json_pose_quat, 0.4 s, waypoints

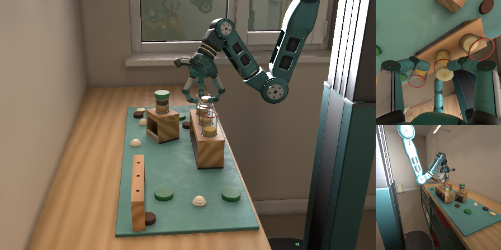R 399 6 197, 0 0 -100, -89 -46 0, 39, tips 0 -28 136, 24 14 137, -24 14 136. Base. Camera 599 1333 703, -10 -91 -40, -99 11 0
{"arm": {"position": [0.399, 0.006, 0.197], "rotation": [0.000, -0.853, 0.521, 0.001], "gripper": 0.039, "thumb": [0.000, -0.028, 0.136], "index": [0.024, 0.014, 0.137], "middle": [-0.024, 0.014, 0.136]}, "base": [0.000, 0.000, 0.000]}

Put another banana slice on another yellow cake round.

{"arm": {"position": [0.399, 0.005, 0.184], "rotation": [-0.003, -0.856, 0.518, 0.000], "gripper": 0.048, "thumb": [0.000, -0.032, 0.137], "index": [0.029, 0.016, 0.136], "middle": [-0.028, 0.017, 0.136]}}
